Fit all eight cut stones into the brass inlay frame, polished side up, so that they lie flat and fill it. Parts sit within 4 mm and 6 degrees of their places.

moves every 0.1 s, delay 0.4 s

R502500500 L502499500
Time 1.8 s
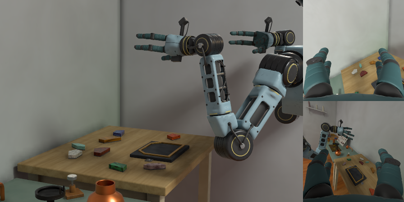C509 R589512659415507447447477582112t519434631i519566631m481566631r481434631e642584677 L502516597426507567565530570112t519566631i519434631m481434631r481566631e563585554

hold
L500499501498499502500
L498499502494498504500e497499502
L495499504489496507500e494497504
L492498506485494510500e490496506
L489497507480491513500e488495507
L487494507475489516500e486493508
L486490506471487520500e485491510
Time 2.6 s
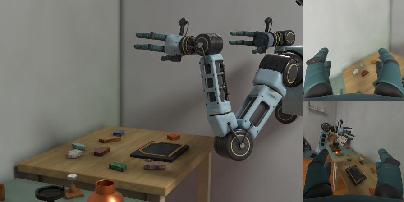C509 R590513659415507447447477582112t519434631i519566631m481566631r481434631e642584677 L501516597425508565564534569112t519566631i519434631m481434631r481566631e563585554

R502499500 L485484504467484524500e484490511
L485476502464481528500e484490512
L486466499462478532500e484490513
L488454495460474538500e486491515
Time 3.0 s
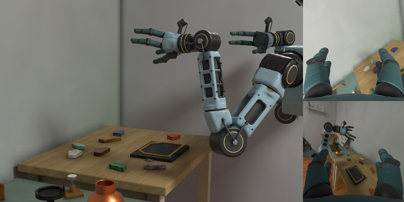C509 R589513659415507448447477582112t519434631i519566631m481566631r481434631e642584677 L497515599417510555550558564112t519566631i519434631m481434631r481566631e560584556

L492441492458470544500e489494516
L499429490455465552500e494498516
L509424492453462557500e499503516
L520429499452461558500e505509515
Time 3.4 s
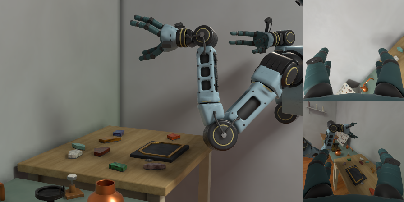C509 R589512659415507448447477582112t519434631i519566631m481566631r481434631e642584677 L491507599406500534515590540112t519566631i519434631m481434631r481566631e554580560

L529442510451461557500e509512515
L535458524450462554500e512514514
L539476540448462553500e514516514
L539495556446463552500e515515514
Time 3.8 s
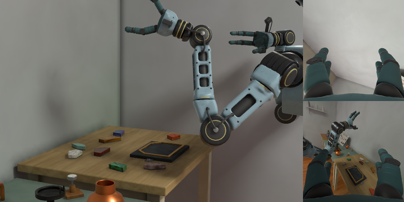C509 R589512659415507448447477582112t519434631i519566631m481566631r481434631e642584677 L490484596410456508456588486112t519566631i519434631m481434631r481566631e551578564

L537517571444464551500
L533539584442467550500
L528563594439469551500e515513514
L525587601436473553500e513511513
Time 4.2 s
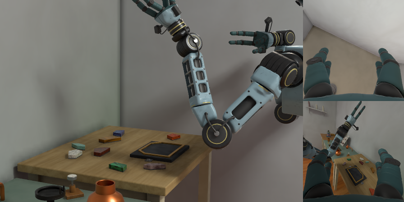C509 R589512659415507448447477582112t519434631i519566631m481566631r481434631e642584678 L501469604447417514439527425112t519566631i519434631m481434631r481566631e554582568

L524612605433476558500e511509513
L525633603433482564500e508505510
L528643591436490569500e504502507
L531642573442500569500e500500505
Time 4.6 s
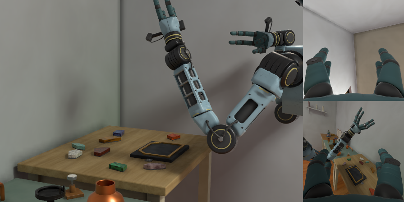C509 R590512659415507448447477582112t519434631i519566631m481566631r481434631e642583677 L512482632482420557481446418112t519566631i519434631m481434631r481566631e559587573

L532633552449509566500e497498504
L530620534456516560500e496497504
L527607520462521554500e495497504
L525594509467524547500e495497504
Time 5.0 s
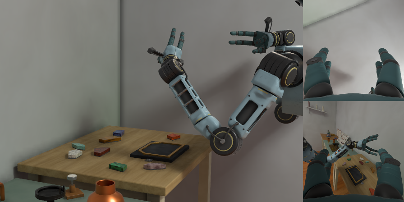C509 R589512659415507448447477582112t519434631i519566631m481566631r481434631e642583677 L520524666505474596548416475112t519566631i519434631m481434631r481566631e562589577

L521580501472525541500e496497503
L518566495477524534500e496497503
L514553493481521527500e497498503
L510541492485517520500e498498503
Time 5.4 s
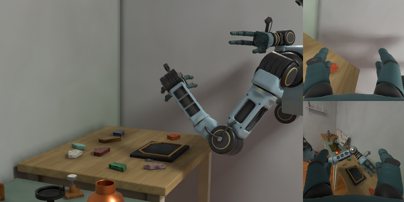C509 R590512659415507448447477582112t519434631i519566631m481566631r481434631e642583677 L530565678519531593591459495112t519566631i519434631m481434631r481566631e562589578

L507529493489513514500e498498503
L505518495493509509500e498498502
hold
hold
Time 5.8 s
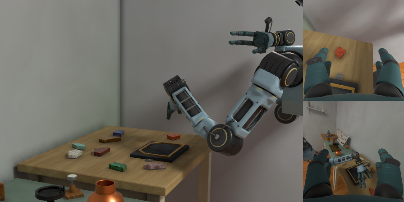C509 R590512659415507447447477582112t519434631i519566631m481566631r481434631e642584677 L535587676523561576597493476112t519566631i519434631m481434631r481566631e562589579

L502500499499500500500
hold
L501499500
Lt500499500i500501500m500501500r500499500
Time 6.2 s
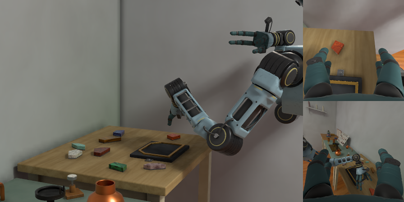C509 R590512659415507447447477582112t519434631i519566631m481566631r481434631e642583677 L537594675524569568594500467112t519566631i519434631m481434631r481566631e561589579

L500500503500497500500t500488500i500512500m500512500r500488500
L498501507500493500500
L495504515500484500500t500489500i500511500m500511500r500489500
L491506524500474500500t500489500i500511500m500511500r500489500e513508513
L487508534500463501500t500489500i500511500m500511500r500489500e519510522
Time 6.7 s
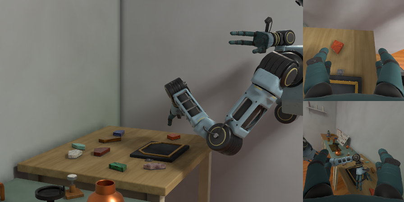C509 R590512659415507447447477582112t519434631i519566631m481566631r481434631e642583677 L537594675524569568595500467112t519565631i519435631m481435631r481565631e561588579

L484509542500454501500t500489500i500511500m500511500r500489500
L483510545500450501500t500500499i500501500m500501500r500499500e514502534
L485509546501452501500t500489499i500517499m500517499r500483499e488486528
L487510540501458501500t500497500i500504500m500504500r500496500e459468517
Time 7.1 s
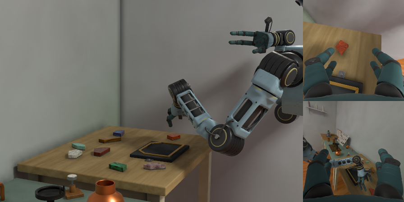C509 R589512659415507447447477582112t519434631i519566631m481566631r481434631e642583677 L534596680511570571599499486082t519548632i519450632m481450632r481550632e563589581

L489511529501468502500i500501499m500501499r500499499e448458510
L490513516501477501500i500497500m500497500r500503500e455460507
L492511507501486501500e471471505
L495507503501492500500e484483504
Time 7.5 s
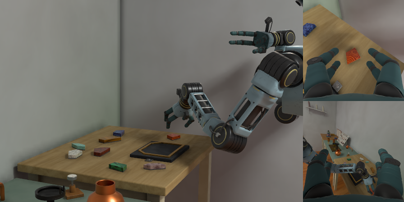C509 R590512659415507448447477582112t519434631i519566631m481566631r481434631e642583678 L528599695474571566593499538060t519538631i519462632m481462632r481538632e567590591

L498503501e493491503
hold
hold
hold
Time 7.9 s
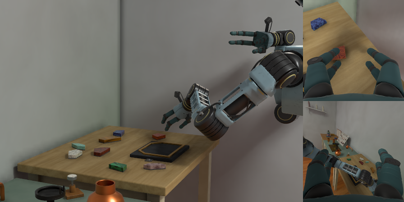C509 R589512659415507448447477582112t519434631i519566631m481566631r481434631e642583677 L524603701457570557580500560063t519539631i519460631m481460631r481540631e553578594

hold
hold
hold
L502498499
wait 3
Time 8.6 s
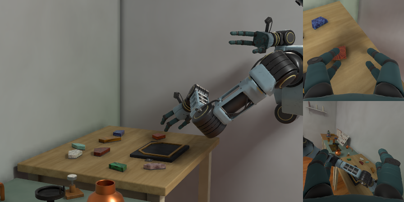C509 R590512659415507447447477582112t519434631i519566631m481566631r481434631e642583677 L524604701456570557579500562063t519539631i519460631m481460631r481540631e551576594

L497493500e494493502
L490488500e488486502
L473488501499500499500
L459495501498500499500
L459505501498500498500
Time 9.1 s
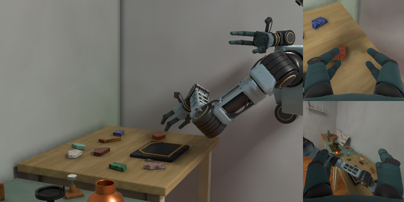C509 R590512659415507447447477582112t519434631i519566631m481566631r481434631e642583677 L524604701456570557579500562063t519539631i519460631m481460631r481540631e551576594

L468513501498500499500
L481514500
L490510500
L496505499
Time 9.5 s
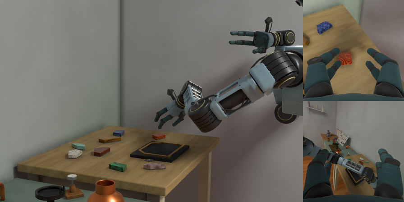C509 R590512659415507448447477582112t519434631i519566631m481566631r481434631e642583677 L515601701456571556579500562063t519539631i519460631m481460631r481540631e547572595

hold
hold
hold
hold
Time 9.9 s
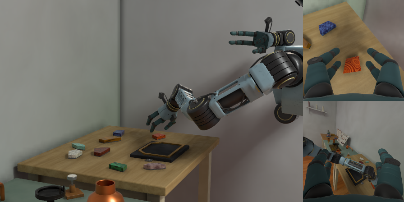C509 R590512659415507447447477582112t519434631i519566631m481566631r481434631e642583677 L508605702457572555579500562063t519539631i519460631m481460631r481540631e546570596

L500505500t500498500i500503500m500503500r500497500
L500510500t500494499i500509499m500509499r500491499
L500515499t500498500i500503500m500503500r500497500
L500515499t500502500i500498500m500498500r500502500
L501512499
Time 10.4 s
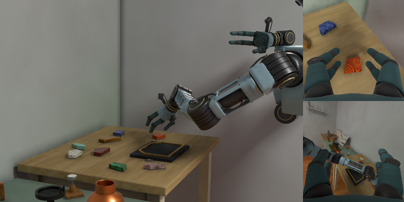C509 R590512659415507447447477582112t519434631i519566631m481566631r481434631e642583677 L508606702457572555579500562063t519539631i519460631m481460631r481540631e546570596

L501508499
hold
hold
L501499500
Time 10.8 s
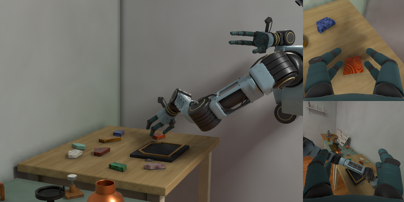C509 R590512659415507447447477582112t519434631i519566631m481566631r481434631e642583677 L507610702457572555579500562058t519538631i519463631m481463631r481537631e547571597

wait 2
Lt500488500i500511500m500511500r500489500
Lt500491499i500513498m500513498r500487498
Lt500497500i500503500m500503500r500497500
Lt500498500i500503500m500503500r500497500
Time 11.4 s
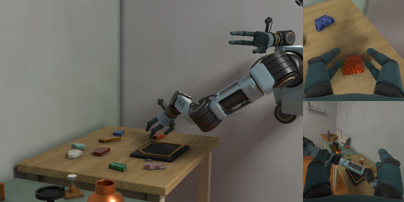C509 R590512659415507447447477582112t519434631i519566631m481566631r481434631e642583677 L507612702457572555579500562061t519539631i519462631m481462631r481538631e548571597

Lt500485497i500520495m500522495r500478495
Lt500472490i500539483m500540483r500460483
Lt500471487i500542477m500546475r500454475
Lt500511504i500485505m500502500r500498500
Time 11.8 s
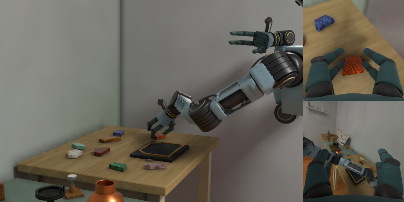C509 R590512659415507447447477582112t519434631i519566631m481566631r481434631e642583677 L507612702457572555579500562045t519531631i519470631m481469631r481531631e548571597

hold
hold
hold
Lt500502500m500504500r500496500
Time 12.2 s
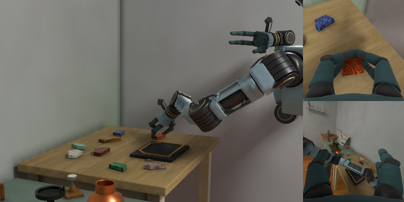C509 R590512659415507447447477582112t519434631i519566631m481566631r481434631e642583677 L507612702457572555579500562000t519509624i519499621m481472631r481528631e548571597

L501495499i500498500m500505500r500495500
L501488499
L502477495500499500500m500506499r500494499
L505467488500497499500m500507499
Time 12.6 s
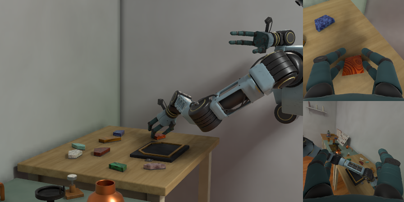C509 R590512659415507447447477582112t519434631i519566631m481566631r481434631e642583677 L507612702457572555579500562036t519526631i519474631m481470631r481530631e548571597

L511465471500494499500r500493498
L518471451500489500500m500507498
L524482433500485500500m500508498r500492498
L527490422500481500500e499508442
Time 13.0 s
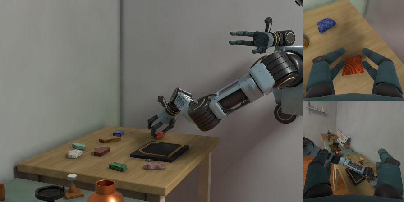C509 R590512659415507447447477582112t519434631i519566631m481566631r481434631e642583677 L507608701457572554578500562037t519527631i519473631m481470632r481530632e547571596

L527498420500481500500m500509498e503507442
L526504424499482500500r500491498e504501446
L522508437499485500500e500492455
L517510453499488500500m500510498r500490498e496485468
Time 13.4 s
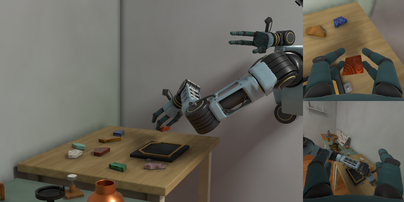C509 R590512659415507447447477582112t519434631i519566631m481566631r481434631e642583677 L513599685451572549570499571038t519527631i519473631m481471631r481529631e544571585

L511510469499492500500e494484480
L507509482499495500500r500489498e494486490
L504506490m500511498e496491495
hold
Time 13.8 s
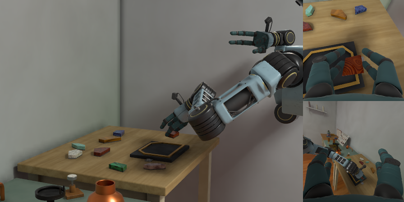C509 R590512659415507447447477582112t519434631i519566631m481566631r481434631e642583677 L520600661442571539556499583038t519527631i519473631m481471631r481529631e545571566

Lm500512497r500488498
hold
hold
Lm500513497r500487497
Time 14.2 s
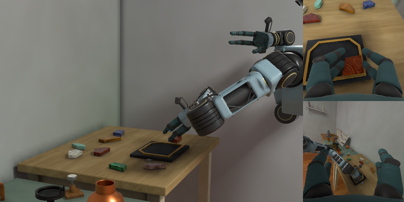C509 R589512659415507447447477582112t519434631i519566631m481566631r481434631e642583677 L522603655440572535551500586038t519527631i519473631m481471631r481529631e543567561

hold
L502499501r500486497
Lm500513497
Lm500514497r500485497
hold
Lr500485496
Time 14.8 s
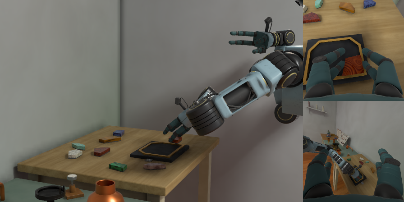C509 R589512659415507447447477582112t519434631i519566631m481566631r481434631e642583677 L522603655440572535551500586038t519527631i519473631m481471631r481529631e543566560

Lr500484496
Lm500515497
L501500500499500499500t500502500i500498500m500513497r500486496
L500503500
L500506500499500498500t500502500
L500509500r500487497
L501510500
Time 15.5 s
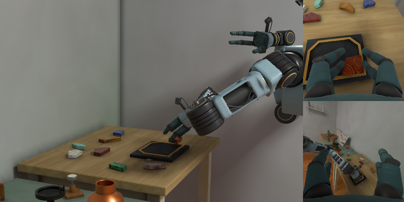C509 R589512659415507447447477582112t519434631i519566631m481566631r481434631e642583677 L522603655440572535551500586038t519527631i519473631m481471631r481529631e543566561

L502509500e498498502
L503507500e497496502
L503504500e496494502
hold
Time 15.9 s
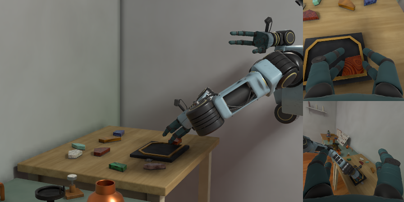C509 R589512659415507447447477582112t519434631i519566631m481566631r481434631e642583677 L522605655441573534551500586041t519529631i519471631m481471631r481529631e543567561

hold
Lm500513496r500488497
hold
hold
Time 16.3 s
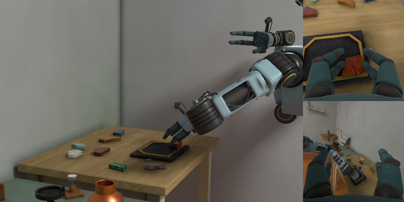C509 R589512659415507447447477582112t519434631i519566631m481566631r481434631e642583678 L522608655441573534551500586042t519529631i519471631m481471631r481529631e542566561

hold
Lt500512500i500488500m500500499r500500499
Lt500514500i500486500m500495500r500504500
Lm500493500r500507500
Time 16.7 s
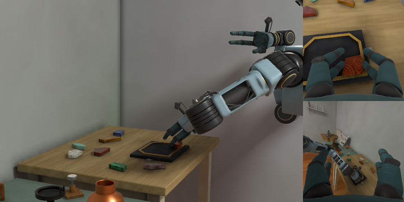C509 R590512659415507447447477582112t519434631i519566631m481566631r481434631e642583677 L522608655441573534551500586042t519529631i519471631m481471631r481529631e542565561

Lt500504500m500492500r500508500
Lm500491501r500509500
Lm500493501r500507500
Lr500505500
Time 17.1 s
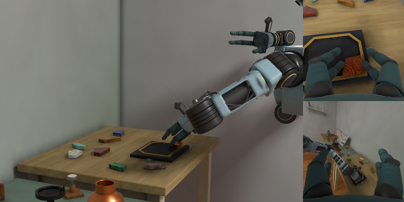C509 R589512659415507447447477582112t519434631i519566631m481566631r481434631e642583677 L522608655441573534551500586063t519540631i519461631m481468630r481531631e542565561

Lm500497500
hold
hold
L501491500t500495500i500505500m500505500r500495500
